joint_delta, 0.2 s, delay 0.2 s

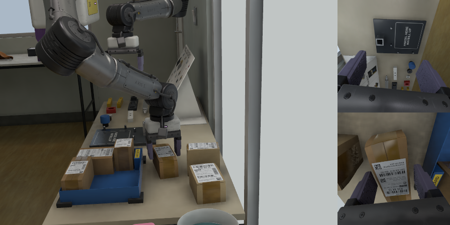R joints 19 65 -65 110 48 -62 -52, 313 -367 55, 0 0 -100, -98 -18 0, 70. L joints 75 -11 -104 117 71 -85 32, 198 -139 268, 0 -3 -100, -99 15 0, 94. Torso joints 510. Base. Camera 319 -1421 496, 1 96 -29, 100 -3 -5

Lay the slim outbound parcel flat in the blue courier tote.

R499497499495498503499480
